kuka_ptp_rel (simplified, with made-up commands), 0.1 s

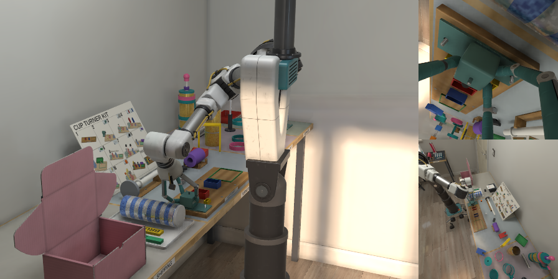R joints 63 49 -108 122 52 -104 88, 375 -330 48, -7 -57 -82, 100 -10 -1, 41, tips 0 -51 200, 14 7 199, -14 6 199. Torso joints 480. Base. Camera -334 1516 869, 30 -91 -30, -95 -32 0

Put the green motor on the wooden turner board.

GRIP(55.8)
SET_thumb({thumb_x 0.0, thumb_y -19.6, thumb_z 0.5})
SET_index({index_x 7.6, index_y 9.1, index_z 1.8})
SET_middle({middle_x -7.5, middle_y 9.7, middle_z 1.8})
